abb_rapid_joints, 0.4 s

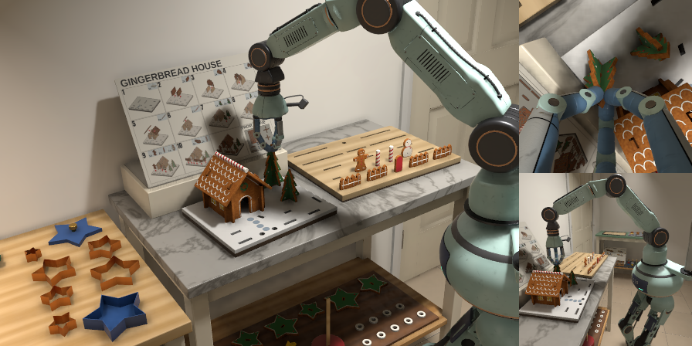R joints 17 34 79 4 62 -99, 542 -154 1003, -2 4 -100, 17 98 4, 1, tips 0 -11 146, 5 3 145, -7 5 147. Torso joints 289. Camera 101 1226 1628, 30 -85 -44, -95 -31 -5
MoveAbsJ [16.6,34.3,78.9,4.4,62.2,-98.7], vmax, fine, tool0;
g_MoveTo 1.4;
Set_thumb [0.0,-11.1,146.5];
Set_index [5.5,3.3,145.5];
Set_middle [-6.8,5.1,146.8];
Set_torso [289.3];

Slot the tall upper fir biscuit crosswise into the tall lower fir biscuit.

MoveAbsJ [16.6,35.0,79.5,4.4,60.8,-98.8], vmax, fine, tool0;
g_MoveTo 0.0;
Set_thumb [1.0,-1.0,141.4];
Set_index [-0.6,1.2,142.4];
Set_middle [6.0,-6.9,136.9];
